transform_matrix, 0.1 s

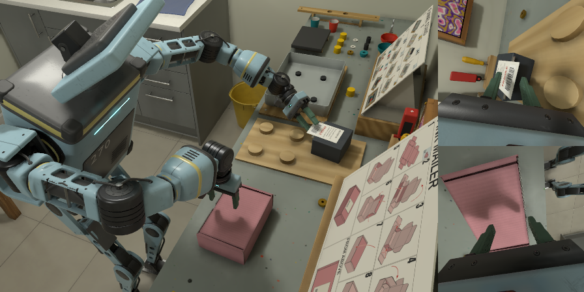R 472 21 120, 0 5 -100, -100 3 0, 70. L 624 479 92, 79 -47 -40, -43 5 -90, 40. Base. Camera 836 -634 1085, -35 63 -70, 91 42 -7
right matrix: -0.027 -1.000 0.001 0.472 -0.998 0.027 0.055 0.021 -0.055 0.000 -0.999 0.120; gripper: 0.070
left matrix: -0.443 -0.427 0.788 0.624 -0.882 0.053 -0.468 0.479 0.158 -0.902 -0.401 0.092; gripper: 0.040
base: 0.000 0.000 0.000

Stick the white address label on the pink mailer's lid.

left matrix: -0.444 -0.428 0.787 0.625 -0.882 0.053 -0.468 0.479 0.158 -0.902 -0.401 0.096; gripper: 0.000
